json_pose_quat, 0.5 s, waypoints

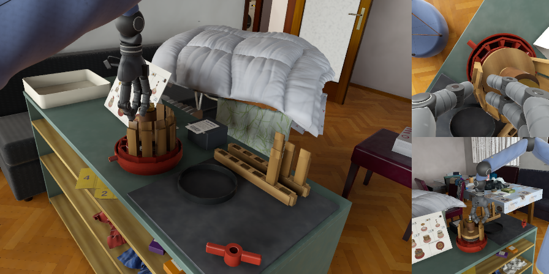R 617 168 214, 2 3 -100, 82 57 3, 19, tips 0 -22 176, 15 19 178, -15 19 178. Base. Camera 229 -636 600, 57 68 -47, 78 -62 6
{"arm": {"position": [0.617, 0.168, 0.214], "rotation": [0.001, 0.466, 0.885, 0.019], "gripper": 0.019, "thumb": [0.000, -0.022, 0.176], "index": [0.015, 0.019, 0.178], "middle": [-0.015, 0.019, 0.178]}, "base": [0.000, 0.000, 0.000]}

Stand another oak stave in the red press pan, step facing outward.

{"arm": {"position": [0.665, 0.117, 0.234], "rotation": [-0.001, 0.288, 0.957, 0.017], "gripper": 0.021, "thumb": [0.000, -0.022, 0.177], "index": [0.015, 0.021, 0.178], "middle": [-0.015, 0.021, 0.178]}}
